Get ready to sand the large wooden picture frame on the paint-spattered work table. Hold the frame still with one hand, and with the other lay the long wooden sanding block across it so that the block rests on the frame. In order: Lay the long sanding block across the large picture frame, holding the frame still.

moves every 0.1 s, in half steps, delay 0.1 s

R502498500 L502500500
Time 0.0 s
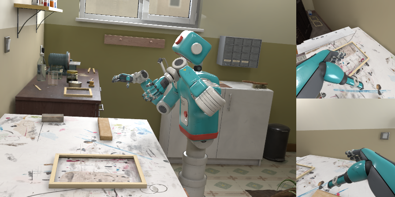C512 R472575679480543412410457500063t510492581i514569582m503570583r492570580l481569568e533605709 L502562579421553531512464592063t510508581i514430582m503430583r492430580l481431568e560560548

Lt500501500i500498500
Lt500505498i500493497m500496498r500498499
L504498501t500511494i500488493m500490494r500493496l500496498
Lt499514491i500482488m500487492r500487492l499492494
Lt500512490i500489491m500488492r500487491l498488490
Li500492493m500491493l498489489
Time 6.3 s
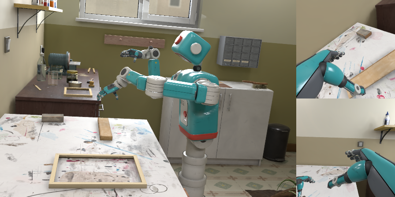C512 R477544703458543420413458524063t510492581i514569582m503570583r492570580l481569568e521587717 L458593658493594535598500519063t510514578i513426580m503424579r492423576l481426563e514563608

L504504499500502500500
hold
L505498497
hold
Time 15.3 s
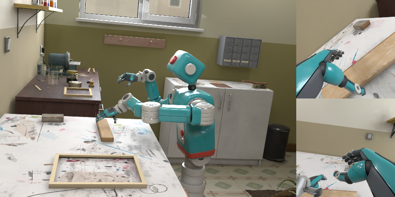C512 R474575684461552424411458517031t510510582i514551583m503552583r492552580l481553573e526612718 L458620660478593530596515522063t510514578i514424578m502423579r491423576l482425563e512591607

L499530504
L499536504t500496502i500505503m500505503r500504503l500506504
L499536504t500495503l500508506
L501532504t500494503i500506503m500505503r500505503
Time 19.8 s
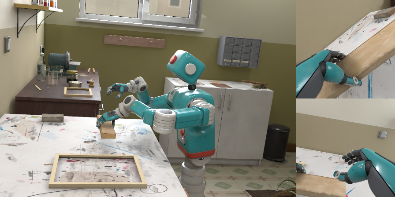C512 R465586647464559428410459512031t510510582i514551583m503552583r492552580l481553573e509609707 L463612609479593531597516519052t510502583i513440583m502441583r492441580l482430567e526587563

R524526403518496493500 L514496399500502500500t501458494r500508500
R530526402518496493500 L514498401
R535528405519496496500 L514498401500502502500
R539530408517496495500 L514500401
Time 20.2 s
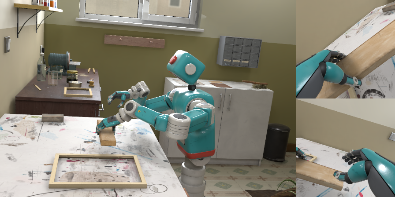C512 R471593626468570436408462504031t510510582i514551583m503552583r492552580l481553573e499610689 L466612587479593531597516518052t510502583i513440583m502441583r491441580l482430567e538588554

R542528411518496493500e478486418 L516502401e539496479
R544528411518496493500e478468426 L515504403500502500500
R548530414518494493500e484458427 L513506403
R549532418518494493500e490454429 L513510405
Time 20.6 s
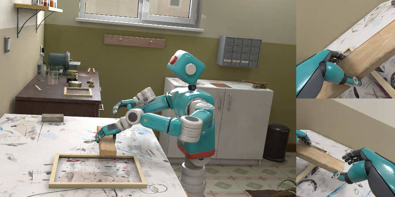C512 R480599606473579445406466496031t510510582i514551583m503552583r492552580l481553573e495604671 L468613566479592532597516517052t509502583i513440583m502441583r491441580l482430567e547588550

R551534420517496495500e497452426 L513514405498502500500
R551536420517496495500e506452422 L514518411
R552538423516496493500e516456422 L511518437500502502500
R554542425516496493500e526460424 L507514465
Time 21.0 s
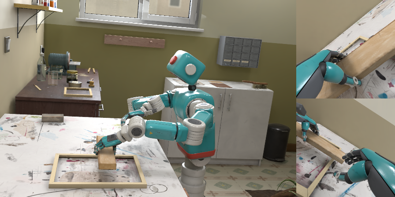C512 R491607589478586455405470490031t510510582i514551583m503552583r492552580l481553573e496594654 L471617547479592532597517516052t509502583i513440583m502441583r491441580l482430567e548590550

R551550431518496493500e536466424 L505506487
R543556439517496495500e540482433
R527548458511498496500
R512532480507498497500
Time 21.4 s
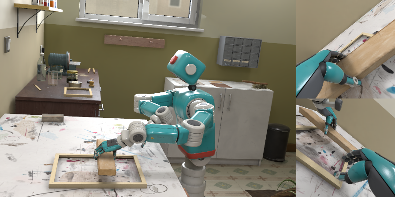C512 R500619576482592465404475485031t510510582i514551583m503552583r492552580l481553573e503590641 L471618544479592532597517516052t509502583i513440583m502441583r491441580l482430567e547590550

R505516495
hold
Lt501459494
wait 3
R501498504 L503496505
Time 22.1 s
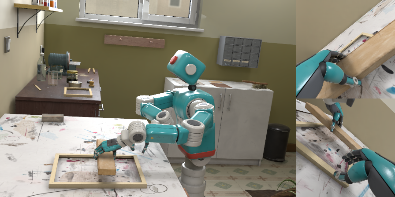C512 R500621575483592466404476483031t510510582i514551583m503552583r492552580l481553573e504591640 L471618545479592532597517516052t509502582i513440583m502441583r491441580l482430567e547590550

R500498508 L502496509
L502496509
hold
hold
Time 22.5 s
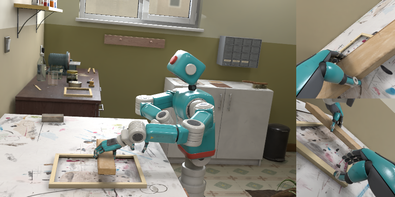C512 R500621575483592466404476483031t510510582i514551583m503552583r492552580l481553573e504591640 L471618545479592532597517515052t509502582i513440583m502441583r491441580l482430567e547590550

R502506502
R500516500
R498528498 L503496505
R498536498
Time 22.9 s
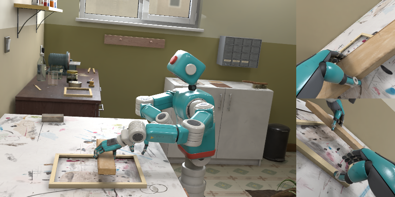C512 R499624575483592466404476484031t510510582i514551583m503552583r492552580l481553573e504592640 L471618545479592532597517516052t509502582i513440583m502441583r491441580l482430567e547590550

R498534498500498500500e509532496
R498530498t500505500i500495500m500495500r500495500l500497500e508534500
R500522500e506524499
R502512500t500505500i500495500m500495500r500495500l500497500
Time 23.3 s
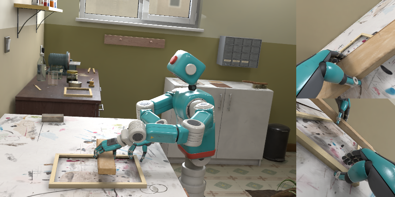C512 R499631574483592466404476483024t510514582i514547583m503548583r492549581l481551573e506598640 L471618545479592532597517516052t509502582i513440583m502441583r491441580l482430567e547590550

Rt500504500i500495500m500495500r500494500l500497500
Rt500504500i500495500m500495500r500495500l500497500
Rt500504500i500494500m500495500r500494500l501496500
Rt500499500i500494500m500494500r500494500l501495500
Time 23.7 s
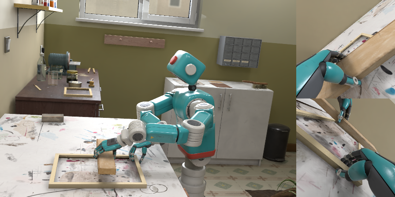C512 R499632573483592466404476483016t510517582i514542583m503543583r492543581l481548573e506599639 L471618545479592532597517516052t509502582i513440583m502441583r491441580l482430567e547590550

Rt500499500m500494500r500494500l500495500
Ri500499500m500494500r500494500l500494499
R501500504i500501499m500494499r500494499l500494499
R501502504t500508499i500495499m500499499r500497499l500491500 L503502505
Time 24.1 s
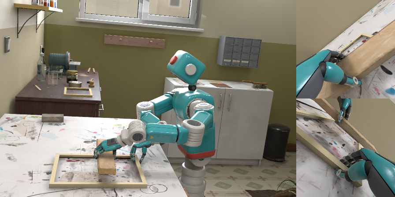C512 R499632574483592466404476483014t510515583i514539583m503537584r491536581l482540572e506599639 L471618545479592532597517516052t509502582i513440583m502441583r491441580l482430567e547590550

R502504502t501515496i500492497m500499498 L503512505
R502504502t502521493i499490496m500497497r501498499 L505524505
Rt501520493l502497499 L504534503
Rt501518494i499492497l502496499 L504534503500498498500
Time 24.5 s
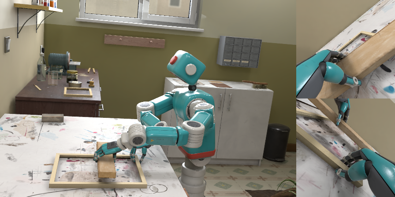C512 R499632574483592466405476482011t511517582i513537582m502537582r492536581l481536573e506599639 L471623545479592532597517515052t509502582i513440583m502441583r491441580l482430567e548593550

Rm501497499 L504526503
Rt500518494 L503516505
L501508504
hold
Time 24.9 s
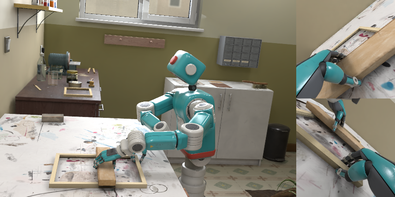C512 R499632574483592466405476482011t511517582i513537583m503537582r492536581l481536573e506599640 L471628546479593532597516516052t509502582i513440583m502441583r491441580l482430567e547594551

hold
L504500503t501469499i501522498m500512499r500506500
Lt500490501i501507500m500504500r500502500
Rl503496498 Lt500501500i500499500m500499500r500499500l500499499
Lt499503500i499497500m500497500r500497500l500497498
Lt499504499i499495500m500495500r500495500l500495496
Lt499510495i500487497m500486497r500489498l500493494
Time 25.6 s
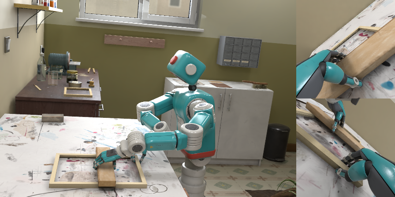C512 R499632574483592466405476482011t511517582i513537583m503537582r492536581l482536573e506599640 L471628545480593532597516516060t510507581i514437583m502438583r491438580l482428565e547594551

Lt499510494i500490496m501488497r500488498l500496497
Lt500505497i500494498m501493498r500492498l500500501
Rt499517495l502497498 Lt501498500i500499499l500504504
Lt500496502
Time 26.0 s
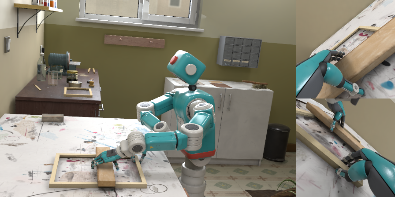C512 R499632574483592466405476482011t511517582i513537583m503537582r492536581l482536573e506599640 L471628545479593532597516516063t509515577i513426580m503426581r491426578l482424562e547594551

Rm500498500 Lr501500500
Rl501498499 Lt500499501
Lt501500500
hold
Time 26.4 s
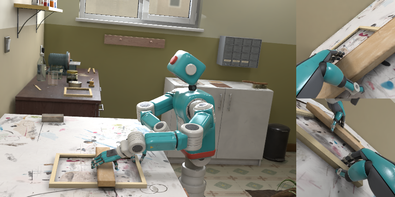C512 R499632574483592466404476482011t510517582i513537583m503537583r492536581l482537572e506599640 L471628545479593532597516516063t510511579i513426580m503426581r492426578l482428565e547594551

Ll500499499
hold
L503496505
L505488503
L512474502
L528456502
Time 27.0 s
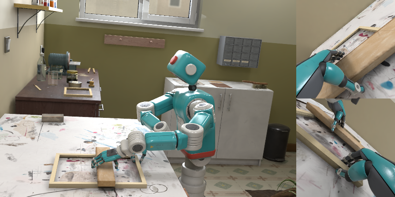C512 R499632574483592466404476482011t510517582i513537583m503537583r492536581l482537572e506599640 L472627545479593532597516516063t510512579i513426580m503426581r492426578l482428565e548593550

L543442500
L557440499
L566446499
L571456500
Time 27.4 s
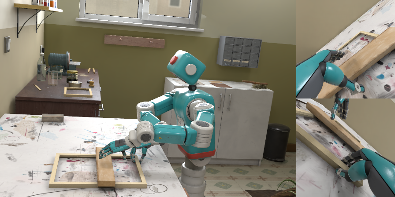C512 R499632574483592466404476482011t510517582i513537583m503537583r492536581l482537572e506599640 L481615545479593531597516516063t510512579i513426580m503426581r492426578l482428565e560589547

Rt499513497i500493498l501498499 L574460499
Rt499504499i500498499m500499499r500499500l500499500 L576466497
Rt500499500i500501500m500501500r500501500l500501500 L574472499
Rt500497500i500503500m500503500r500503500l501503500 L557482499
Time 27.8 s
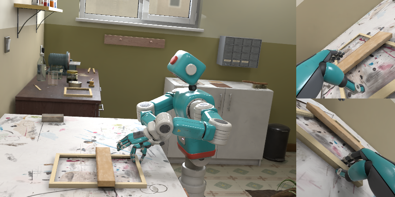C512 R499632574483592466404476482011t510517582i513538583m503537583r492536581l481537572e506599640 L495608544479593531597516517063t510512579i513426580m503426581r492426578l482427565e571586547

R502498502t500495500i500505500m500505500r500505500l500504500 L536488501
R501490506t500487499i500515499m500513499r500517499l501517499 L518494502
R500476512t499486500i500513500m500513500r500515499l500515500
R496456528t499496500i500508500m500509500r500510499
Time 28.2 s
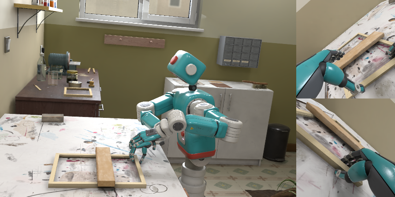C512 R499631574483592466404476483030t511508582i513548583m503547583r492548581l481549573e505598640 L504606543479593532597516516063t510512579i513426580m503426581r492426578l482427565e579584548

R493440544t500502500
R492440558t500505500
R491448565e468464547
R488456571e469456555
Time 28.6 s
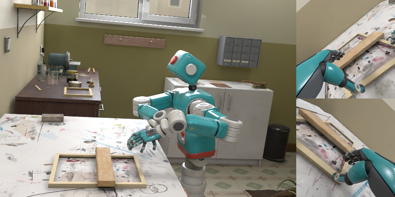C512 R497621582483592466404476483036t510507582i513553583m503553583r492554580l482555572e500593646 L504606543479593532597516516063t510512579i513426580m503426581r492426578l482427565e579584548

R487462573e474452558
R489468575r500499500e476466567
R489472575i501500500e482478568
R491480557
